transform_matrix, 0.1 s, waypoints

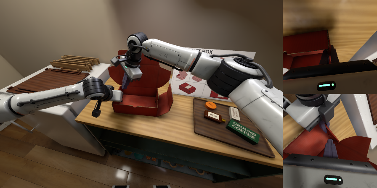R 572 96 116, 18 32 -93, 80 50 32, 0. L 542 142 38, 57 -6 -82, 12 99 1, 8. Base. Head 0 43. Camera 153 0 457, 73 0 -69, 0 -100 0
right matrix: -0.567 0.805 0.176 0.572 0.806 0.497 0.323 0.096 0.172 0.324 -0.930 0.116; gripper: 0.000
left matrix: -0.816 0.119 0.566 0.542 0.102 0.993 -0.063 0.142 -0.569 0.006 -0.822 0.038; gripper: 0.008
base: 0.000 0.000 0.000
head: -0.001 0.759

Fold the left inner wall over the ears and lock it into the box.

right matrix: -0.671 0.717 0.189 0.579 0.720 0.570 0.396 0.130 0.176 0.402 -0.899 0.099
left matrix: -0.813 0.121 0.570 0.543 0.098 0.993 -0.071 0.142 -0.575 -0.001 -0.818 0.038; gripper: 0.005
head: 0.003 0.759
